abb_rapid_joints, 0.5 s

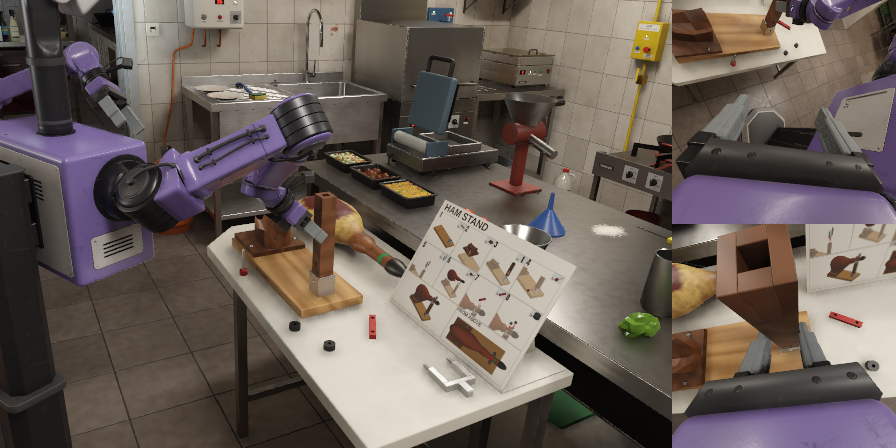R joints 134 44 31 128 29 75 95, 527 -270 199, 64 -30 -71, -42 -91 0, 39. L joints 143 89 69 132 115 88 -29, 340 177 425, 7 -73 -68, -81 -44 40, 94. Torso joints 792. Base. Camera -552 -1065 774, 76 52 -38, 58 -81 4
T_ROB_R: MoveAbsJ [134.3,44.3,30.7,127.7,29.3,75.2,95.4], vmax, fine, tool0;
T_ROB_R: g_MoveTo 39.3;
T_ROB_L: MoveAbsJ [142.9,88.7,69.0,131.7,115.1,87.7,-28.8], vmax, fine, tool0;
T_ROB_L: g_MoveTo 94.0;
Set_torso [791.9];
Set_base [0.0,0.0,0.0];

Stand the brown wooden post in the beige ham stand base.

T_ROB_R: MoveAbsJ [129.8,42.9,30.4,126.5,25.3,74.9,99.1], vmax, fine, tool0;
T_ROB_R: g_MoveTo 29.3;
Set_base [-0.2,0.0,0.0];
